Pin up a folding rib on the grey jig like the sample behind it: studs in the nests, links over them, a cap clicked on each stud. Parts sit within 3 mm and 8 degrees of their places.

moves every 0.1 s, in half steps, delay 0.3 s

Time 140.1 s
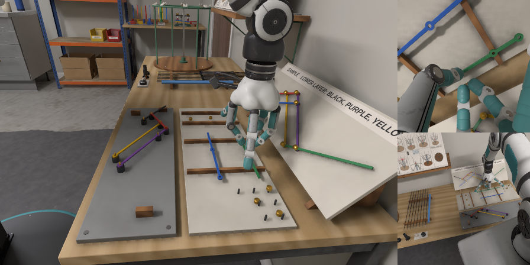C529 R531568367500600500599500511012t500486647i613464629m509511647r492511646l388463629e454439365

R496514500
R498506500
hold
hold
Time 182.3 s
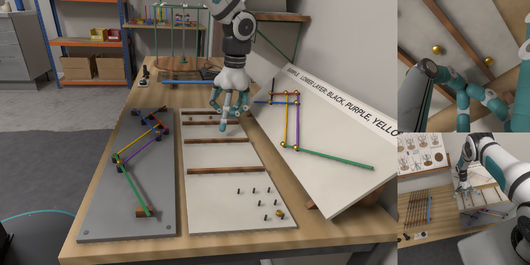C529 R526573414499600500600501505005t500490632i607465634m507509633r493508633l393465635e451445390

R396490487500506500500
R388496485500506502500
R386498487500508502500
R386500487500508500500
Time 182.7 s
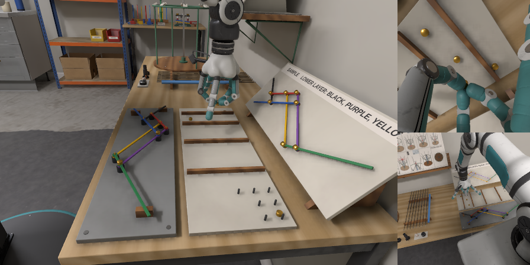C529 R514565413500600500600500503005t500490632i606466635m507509633r493508633l393465635e446430390

R386502485500508500500
R394502487500506500500
R406502489500506500500
R430502491
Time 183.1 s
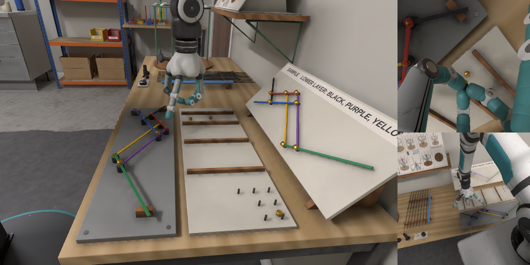C529 R489565411500600500600500497005t500490632i606466635m507509633r493508633l393465635e439416391

R456502494500502502500
R480500496
hold
hold
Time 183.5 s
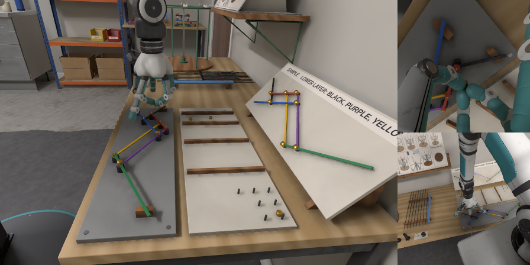C529 R470566409501600500600499493005t500490632i606466635m507509633r493508633l393465635e434409393

R500508496
R500518496
R500520498
R500516498
